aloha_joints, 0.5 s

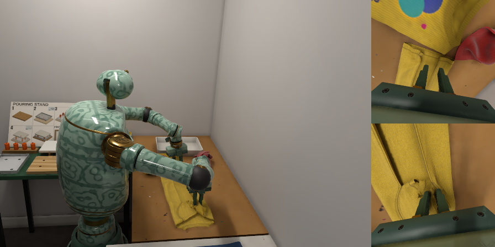R joints 89 39 -103 104 -128 87 -43, 463 -173 26, 0 0 -100, 100 -8 0, 18. L joints 84 32 -87 111 102 -104 22, 457 94 93, 13 -5 -99, 99 1 13, 25. Torso joints 297. Base. Camera -102 -1266 878, 37 86 -34, 93 -37 7
[1.464, 0.554, -1.514, 1.938, 1.788, -1.816, 0.383, 0.22, 1.551, 0.677, -1.800, 1.808, -2.240, 1.520, -0.756, 0.16, 0.297, 0.000, 0.000, 0.000]

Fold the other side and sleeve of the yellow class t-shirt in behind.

[1.464, 0.554, -1.514, 1.937, 1.788, -1.816, 0.383, 0.22, 1.561, 0.679, -1.798, 1.813, -2.234, 1.530, -0.760, 0.16, 0.297, 0.000, 0.000, 0.001]
